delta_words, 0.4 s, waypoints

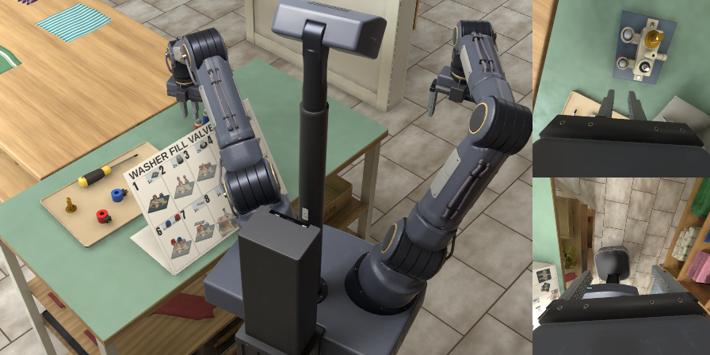R 428 1019 1289, 0 100 0, 86 0 -51, 110. L -259 1267 1645, 0 100 0, 94 0 -34, 24. Base. Camera 1383, -2 68 73, 100 2 0

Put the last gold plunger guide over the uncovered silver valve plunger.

R right 0 tipaway 0 L left 109 down 9 near 99 ccw 11 B500500500
